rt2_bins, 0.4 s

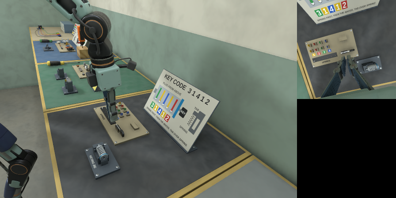R 621 -37 88, 12 7 -99, 50 -87 0, 8. Camera 698 -536 437, 7 87 -49, 100 -3 9

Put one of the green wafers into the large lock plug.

0 135 195 118 120 143 127 238
